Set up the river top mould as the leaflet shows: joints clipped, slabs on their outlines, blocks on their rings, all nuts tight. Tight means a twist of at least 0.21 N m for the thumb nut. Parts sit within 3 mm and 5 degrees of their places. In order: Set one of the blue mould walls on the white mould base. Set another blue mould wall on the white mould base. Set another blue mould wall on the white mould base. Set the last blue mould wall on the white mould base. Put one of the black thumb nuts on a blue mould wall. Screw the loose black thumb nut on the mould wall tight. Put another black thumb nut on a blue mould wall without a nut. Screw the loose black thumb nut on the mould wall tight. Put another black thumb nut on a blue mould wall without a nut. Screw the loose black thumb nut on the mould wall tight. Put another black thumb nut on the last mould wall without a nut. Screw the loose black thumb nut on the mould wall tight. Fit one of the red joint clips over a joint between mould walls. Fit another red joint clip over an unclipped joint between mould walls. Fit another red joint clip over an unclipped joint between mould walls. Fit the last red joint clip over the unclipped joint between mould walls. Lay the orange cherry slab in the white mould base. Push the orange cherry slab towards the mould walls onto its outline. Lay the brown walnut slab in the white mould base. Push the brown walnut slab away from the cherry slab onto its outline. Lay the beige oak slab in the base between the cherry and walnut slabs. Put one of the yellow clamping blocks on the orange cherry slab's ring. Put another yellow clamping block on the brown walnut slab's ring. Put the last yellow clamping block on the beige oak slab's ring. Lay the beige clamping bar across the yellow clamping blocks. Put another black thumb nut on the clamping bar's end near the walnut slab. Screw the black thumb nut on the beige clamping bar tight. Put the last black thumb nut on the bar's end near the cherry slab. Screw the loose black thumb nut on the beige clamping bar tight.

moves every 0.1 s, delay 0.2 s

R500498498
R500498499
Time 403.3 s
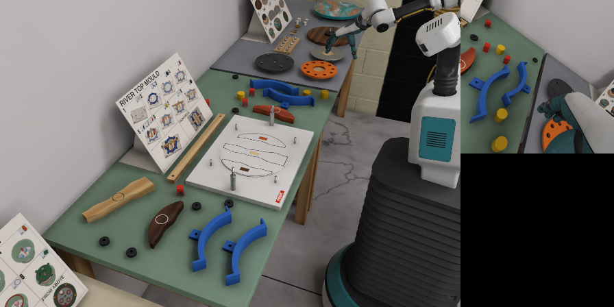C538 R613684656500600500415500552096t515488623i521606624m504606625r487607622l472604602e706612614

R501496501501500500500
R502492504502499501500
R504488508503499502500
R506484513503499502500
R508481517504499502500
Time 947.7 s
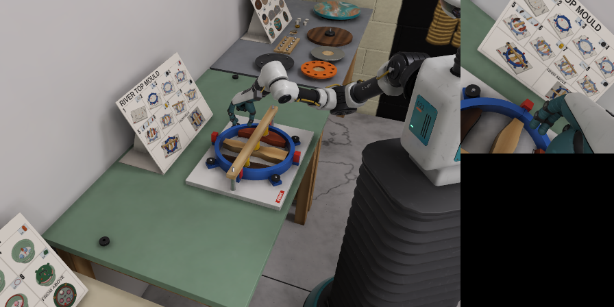C538 R507703562501600500408501540037t515521625i524573626m506573625r490541566l478539559e598691575

R501498499
hold
hold
hold
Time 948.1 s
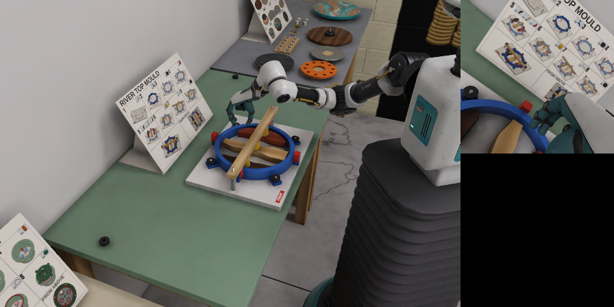C538 R507703562500600500408500540037t515521625i524573626m506573625r490541566l478539559e598691575

Rt500496501i499505501m500496498
Rt500487502i497515502m499483487
Rt500476500i496526500m499471467
Rt500473497i494525497m500477458
Rt500480497i494517496m501489465
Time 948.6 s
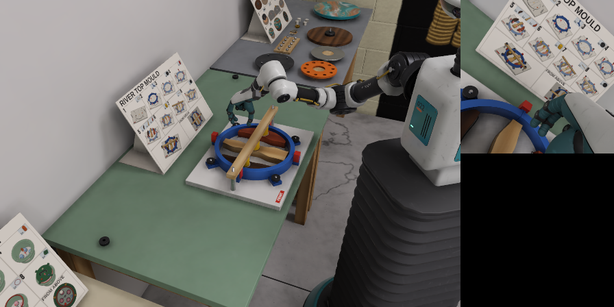C538 R507703562500600500408500540045t515512626i522584628m506561617r490541566l478539559e598691575

Rm501498485
Rt500496499m500499494
Rm500500497
B501500501
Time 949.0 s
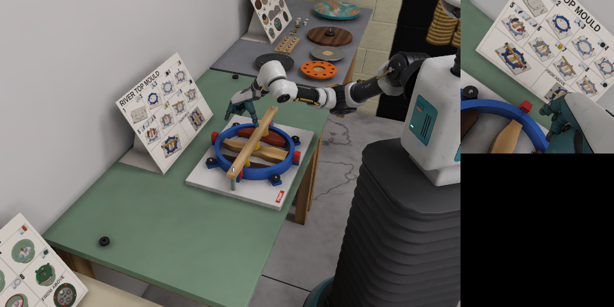C538 R507703562500600500408500540071t515488623i515605624m506543578r490541566l478539559e598691575

B505502507
B512505518
B522509532
B530513545
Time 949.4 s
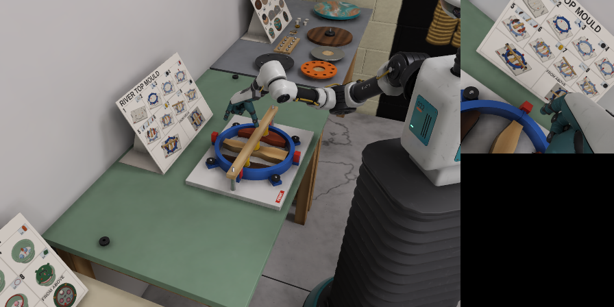C538 R505703560500600500408500539072t515488623i515606624m506543575r490541566l478539559e594691572

B537516555
B543519564
B547521569
B547521571
